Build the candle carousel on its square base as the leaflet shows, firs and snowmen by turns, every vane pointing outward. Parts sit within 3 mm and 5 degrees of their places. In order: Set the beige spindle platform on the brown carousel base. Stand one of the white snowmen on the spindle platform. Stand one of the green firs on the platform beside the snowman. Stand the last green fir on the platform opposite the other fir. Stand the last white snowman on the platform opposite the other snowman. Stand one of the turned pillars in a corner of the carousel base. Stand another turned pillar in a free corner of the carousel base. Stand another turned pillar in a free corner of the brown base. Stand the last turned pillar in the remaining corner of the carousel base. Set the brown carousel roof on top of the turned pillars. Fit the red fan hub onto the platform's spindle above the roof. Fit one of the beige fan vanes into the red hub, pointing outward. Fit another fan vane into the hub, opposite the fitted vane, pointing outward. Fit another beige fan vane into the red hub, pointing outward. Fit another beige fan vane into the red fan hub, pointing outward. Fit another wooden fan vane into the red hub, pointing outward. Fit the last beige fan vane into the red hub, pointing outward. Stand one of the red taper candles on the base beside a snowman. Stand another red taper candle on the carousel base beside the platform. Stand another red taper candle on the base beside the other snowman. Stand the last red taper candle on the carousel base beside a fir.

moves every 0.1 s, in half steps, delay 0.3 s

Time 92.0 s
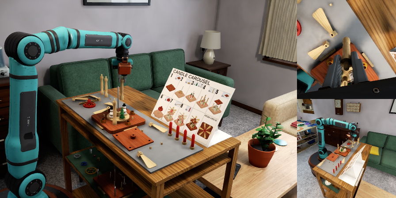C521 R466625631499600500597501524019

R549494358
R546500363
R541508374
R530526409
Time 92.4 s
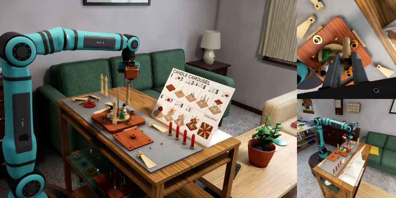C521 R476624609499600500597501524019

R518538445
R506538475
R502526492
R499514498
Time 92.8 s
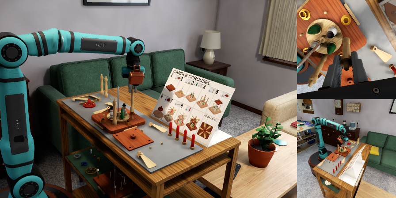C521 R483625590499600500597501524019

hold
hold
hold
hold
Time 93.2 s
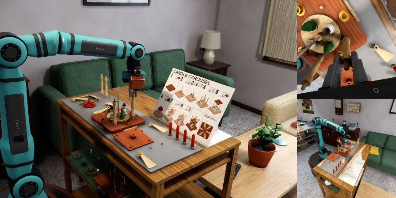C521 R483630589500600499597500524019

hold
hold
R496502501
hold
hold
R498500500
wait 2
R500506500
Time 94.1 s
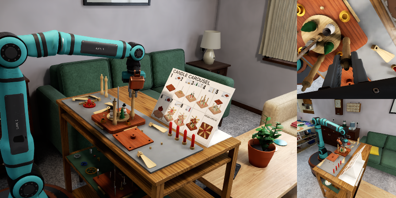C521 R483630589500600499597500524019

R500512500
R500516500
R498518500
R498522500
R498526500
R498522500
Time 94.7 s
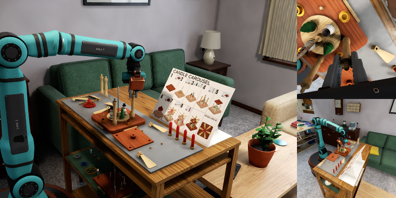C521 R483631589500600499597500524019

hold
hold
hold
R499504498500500500511
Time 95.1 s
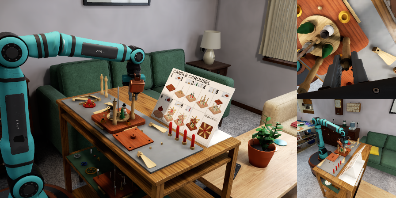C521 R483635589500600499597500524019

hold
hold
R498500500
hold
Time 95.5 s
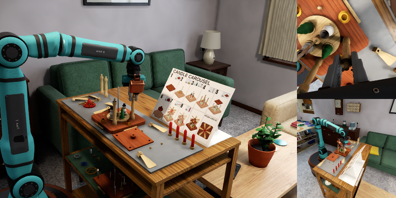C521 R483635589500600499597500524026

hold
R498482500
R498462500
R497430503
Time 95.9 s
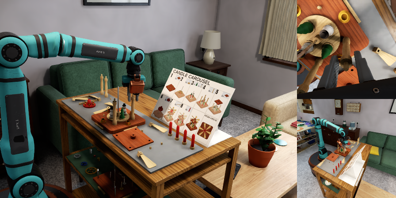C521 R483635589500600499597500524030

R491414512
R475426543
R456452578
R441480607
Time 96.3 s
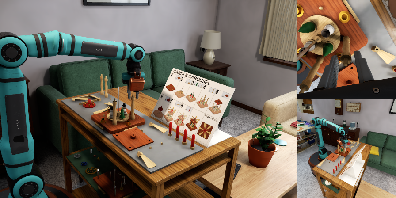C521 R483630589500600499597500524030

R436494620
R431502623
R431504625502500500514
R430506627
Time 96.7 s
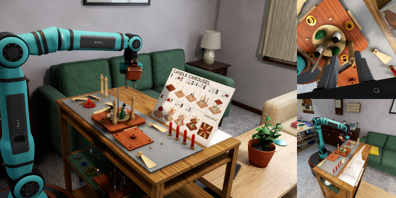C521 R478620599500600499597500523030

R430506627
R430506627
R432506628
R432506628
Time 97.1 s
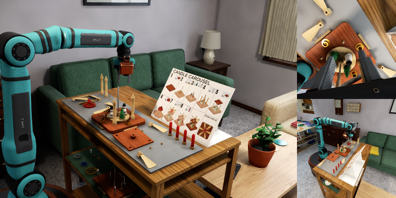C521 R467620619500600499597500523044

R433506626
R431506625
R433504626
R433506626
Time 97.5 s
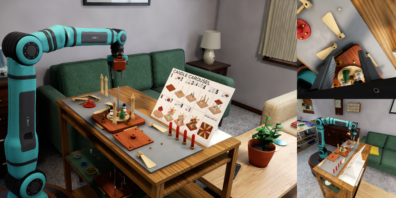C521 R457621640500600499597500523044

R433506624
R436512618
R442520605
R459534577
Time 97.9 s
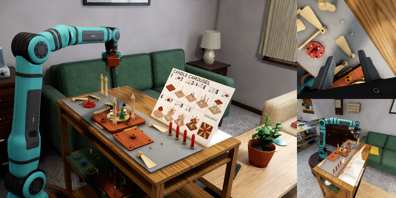C521 R446622660500600499597500523044

R475542543
R489532518
R497520503
hold
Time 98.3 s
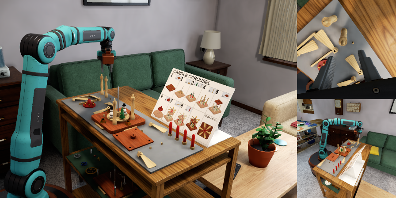C521 R436625678500600499597500524044

hold
hold
hold
hold
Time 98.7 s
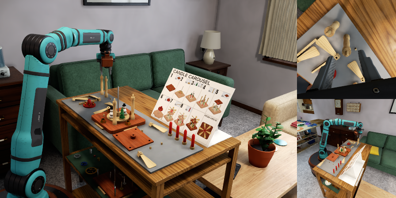C521 R435629681500600500597500523044

hold
R501498496
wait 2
R499516494
R499532494
R499550494
R499558496
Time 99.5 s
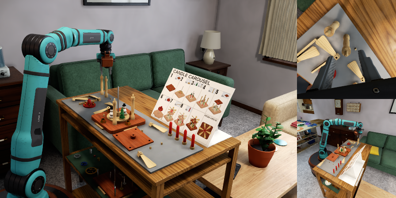C521 R435629681500600500597500524044

R501554496
R499542496
R501524496
hold
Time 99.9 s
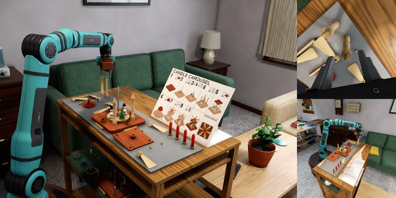C521 R435635680500600500597500524044

hold
R499500498502500500464
hold
hold
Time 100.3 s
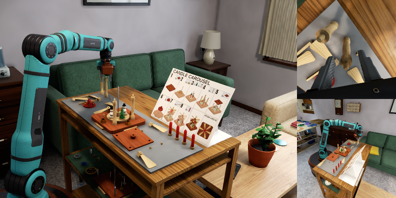C521 R435640680500600500597500524044

R500500498
hold
hold
R500480498
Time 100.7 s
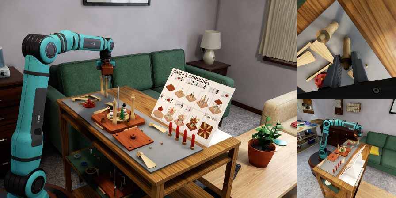C521 R435640680500600500597500524019

R499460494
R502438474
R505430446
R510442410
R512460382
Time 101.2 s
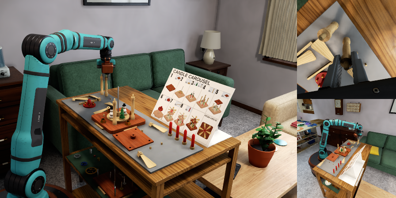C521 R435637680500600501597500524019

R512480363
R514488355
R515490353
R515490353
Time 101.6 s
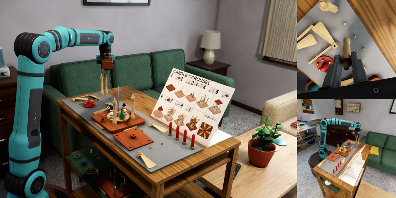C521 R437628666500600501597500524019

R515490353
R515490353
R515490353
R515490353
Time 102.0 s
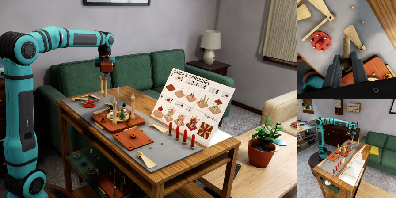C521 R439626643499600501597500524019

R515490353
R514492355
R513498361499500498500
R512508373
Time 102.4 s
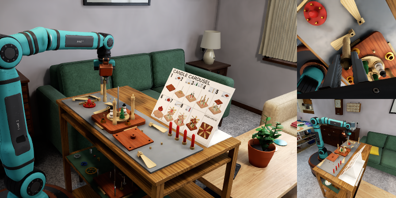C521 R442625620499600501597500524019

R508524407
R506536442
R502536474
R500526490
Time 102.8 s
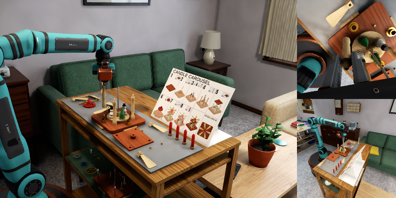C521 R444624598500600501597500524019

hold
hold
R498502500
hold
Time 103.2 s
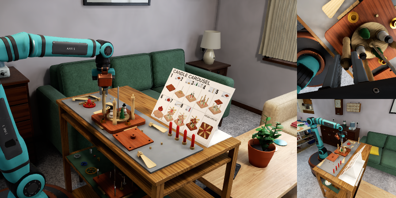C521 R445629593500600500597500524019

hold
hold
hold
R498502501
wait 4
R499506498
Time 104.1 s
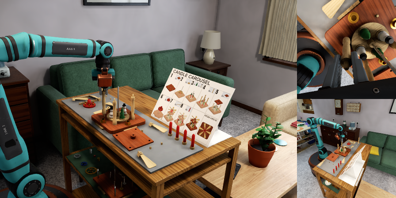C521 R444630593500600500597500524019

R497512497
R497516497
R498518500
R498522500
R500526500
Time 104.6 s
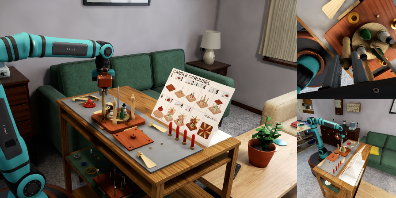C521 R444631593500600500597500524019

R499522498
hold
hold
hold
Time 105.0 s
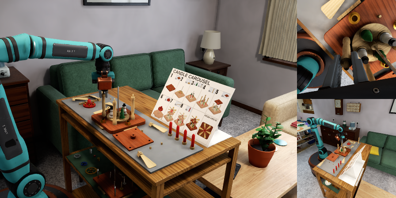C521 R444634594500600500597500524019

hold
R498504500500500500511
hold
hold
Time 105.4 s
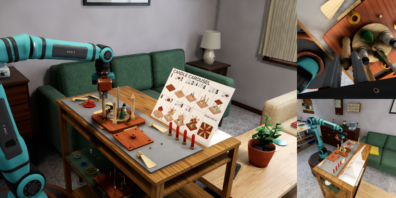C521 R444635593500600501597499524019

hold
hold
hold
hold
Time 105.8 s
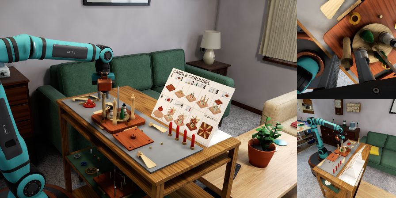C521 R444635593500600501597499524030

hold
R499484498
R499464498
R498434501500498500500
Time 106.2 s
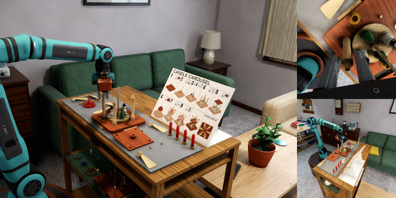C521 R444635593500600501597499524030

R495416511
R491424545500492500500
R484448581500488500500
R480478612500482502500
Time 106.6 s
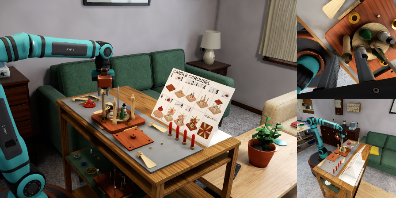C521 R444629594501600501597499524030

R477496629499480502500
R474502634500478500500
R473504637500478500514
R473504637502480501500
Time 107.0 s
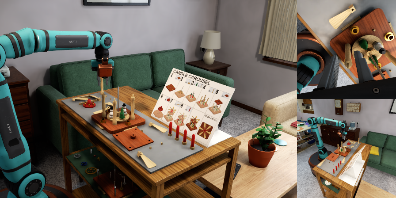C521 R442620606500600500595500530030

R473506636502480501500
R473506637502480501500
R474506636502478501500
R473506637500478500500
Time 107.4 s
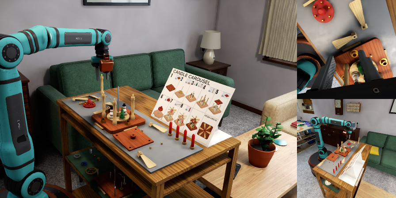C521 R438621628500600500591500541044

R474506636500478500500
R474504635500480500500
R475504633502480501500
R476504633502480501500
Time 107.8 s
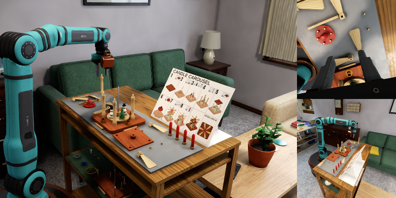C521 R434621650500600500585500552044

R475506632502478501500
R478514626502480501500
R479522612502482501500
R485534579
